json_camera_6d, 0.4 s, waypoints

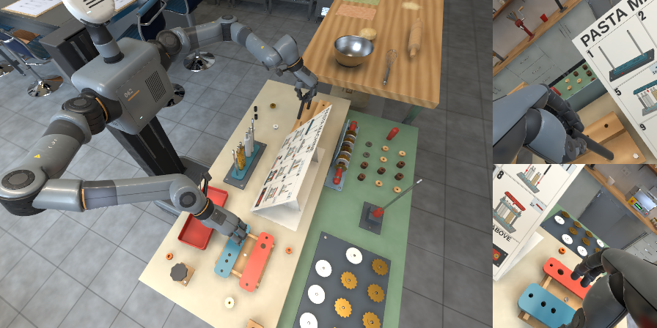R -54 209 729, 4 54 84, 89 36 -27, 70, tips 17 3 124, 28 90 125, 6 90 124, -16 90 121. L 247 -283 946, 5 54 84, -93 -27 23, 7, tips 17 -35 123, 25 -59 125, 6 -57 125, -13 -52 121. Base. Camera 857, -5 -53 -85
{"right": {"position": [-0.054, 0.209, 0.729], "rotation": [0.448, -0.765, 0.464, 0.893, 0.358, -0.273], "gripper": 0.070, "thumb": [0.017, 0.003, 0.124], "index": [0.028, 0.090, 0.125], "middle": [0.006, 0.090, 0.124], "ring": [-0.016, 0.090, 0.121]}, "left": {"position": [0.247, -0.283, 0.946], "rotation": [-0.356, 0.799, -0.485, -0.933, -0.275, 0.232], "gripper": 0.007, "thumb": [0.017, -0.035, 0.123], "index": [0.025, -0.059, 0.125], "middle": [0.006, -0.057, 0.125], "ring": [-0.013, -0.052, 0.121]}, "base": [0.000, 0.000, 0.000]}

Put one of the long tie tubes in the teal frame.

{"right": {"position": [-0.054, 0.209, 0.729], "rotation": [0.448, -0.765, 0.463, 0.893, 0.357, -0.273], "gripper": 0.070, "thumb": [0.017, 0.004, 0.124], "index": [0.028, 0.090, 0.125], "middle": [0.006, 0.090, 0.124], "ring": [-0.017, 0.091, 0.121]}, "left": {"position": [0.142, -0.236, 0.845], "rotation": [-0.530, 0.729, -0.432, -0.846, -0.425, 0.321], "gripper": 0.000, "thumb": [0.019, -0.050, 0.118], "index": [0.024, -0.050, 0.121], "middle": [0.006, -0.052, 0.123], "ring": [-0.013, -0.053, 0.121]}, "base": [0.000, 0.000, 0.000]}
